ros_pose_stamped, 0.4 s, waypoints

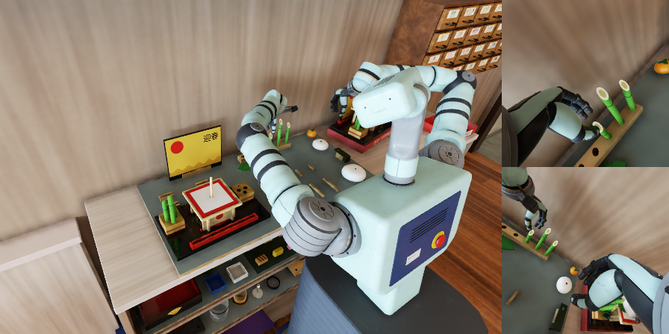R 499 -251 1056, 0 0 -100, 96 -27 0, 26, tips 13 20 104, 20 58 105, 5 59 105. L 680 -88 930, -5 -20 -98, -98 20 0, 22, tips 13 -22 105, 20 -56 105, 5 -56 106. Base. Camera -178 592 1584, 65 -44 -62, -53 -85 5
right_pose: {position: {x: 0.4990, y: -0.2506, z: 1.0562}, orientation: {x: 0.796, y: 0.606, z: -0.002, w: 0.000}}
right_gripper: {position: 0.0260}
right_thumb: {thumb_x: 0.0127, thumb_y: 0.0200, thumb_z: 0.1043}
right_index: {index_x: 0.0202, index_y: 0.0584, index_z: 0.1051}
right_middle: {middle_x: 0.0052, middle_y: 0.0588, middle_z: 0.1052}
left_pose: {position: {x: 0.6796, y: -0.0884, z: 0.9302}, orientation: {x: 0.630, y: -0.769, z: 0.064, w: 0.082}}
left_gripper: {position: 0.0220}
left_thumb: {thumb_x: 0.0126, thumb_y: -0.0219, thumb_z: 0.1047}
left_index: {index_x: 0.0204, index_y: -0.0563, index_z: 0.1053}
left_middle: {middle_x: 0.0049, middle_y: -0.0565, middle_z: 0.1058}
base: {forward: 0.0000, left: 0.0000, turn_left: 0.000}

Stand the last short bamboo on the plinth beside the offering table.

right_pose: {position: {x: 0.4990, y: -0.2507, z: 1.0562}, orientation: {x: 0.796, y: 0.606, z: -0.002, w: 0.000}}
right_gripper: {position: 0.0259}
right_thumb: {thumb_x: 0.0128, thumb_y: 0.0204, thumb_z: 0.1044}
right_index: {index_x: 0.0201, index_y: 0.0578, index_z: 0.1057}
right_middle: {middle_x: 0.0051, middle_y: 0.0586, middle_z: 0.1052}
left_pose: {position: {x: 0.6795, y: -0.0875, z: 0.8873}, orientation: {x: 0.634, y: -0.767, z: 0.065, w: 0.078}}
left_gripper: {position: 0.0219}
left_thumb: {thumb_x: 0.0127, thumb_y: -0.0217, thumb_z: 0.1048}
left_index: {index_x: 0.0204, index_y: -0.0560, index_z: 0.1053}
left_middle: {middle_x: 0.0049, middle_y: -0.0566, middle_z: 0.1058}
